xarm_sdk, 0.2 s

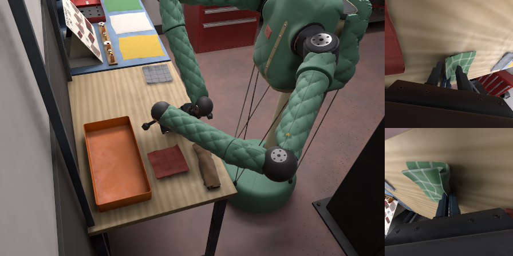R 622 112 883, 33 -44 -84, 0 89 -46, 4. L 696 134 910, -20 -46 -87, 1 -89 46, 34. Base. Camera 966 1176 2011, -25 -65 -72, -95 31 5
right.set_servo_cartesian([621.9, 111.8, 882.9, -151.0, 17.0, -170.5])
right.set_gripper_position(32)
left.set_servo_cartesian([695.7, 134.3, 910.2, 151.9, 10.3, -5.0])
left.set_gripper_position(264)
base.move(0.0, 0.0, 0.0)

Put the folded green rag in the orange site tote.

right.set_servo_cartesian([621.5, 105.9, 894.7, -154.2, 17.1, -171.5])
right.set_gripper_position(0)
left.set_servo_cartesian([699.0, 149.0, 920.8, 154.3, 10.0, -3.6])
